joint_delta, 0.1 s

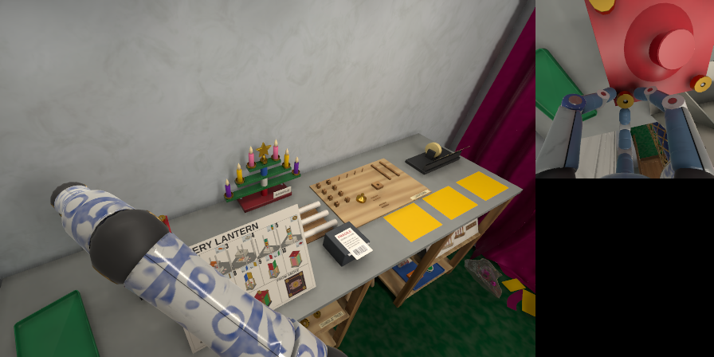R joints -41 53 -18 65 10 66 156, 570 285 204, 1 -9 -100, -65 -75 6, 30, tips 0 -23 147, 20 12 147, -20 12 146. Torso joints 579. Base. Camera 16 113 856, 68 -34 -65, -45 -89 0

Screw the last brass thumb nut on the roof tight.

R511493514510502489460500i499500499m500500501 B500500500
